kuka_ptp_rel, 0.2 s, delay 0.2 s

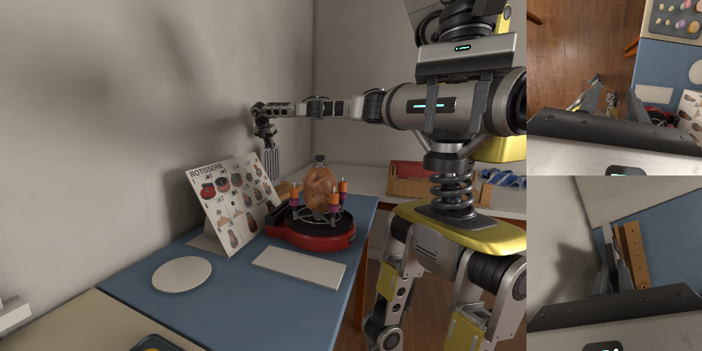R joints 97 84 -95 39 -117 96 -83, 214 -789 263, -36 -25 -90, -59 81 1, 14. L joints 123 45 -78 136 -57 104 -49, 257 159 407, 17 13 -98, 60 -80 0, 44. Torso joints 486. Base. Camera 653 439 435, -30 -92 -24, -95 31 -3

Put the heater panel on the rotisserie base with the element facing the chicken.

R: PTP_REL {A1 2.70, A2 7.52, A3 2.62, A4 15.04, A5 -2.38, A6 7.45, A7 3.43}
R: GRIP(0.0)
L: PTP_REL {A1 0.00, A2 0.10, A3 0.03, A4 0.06, A5 0.02, A6 0.00, A7 -0.02}
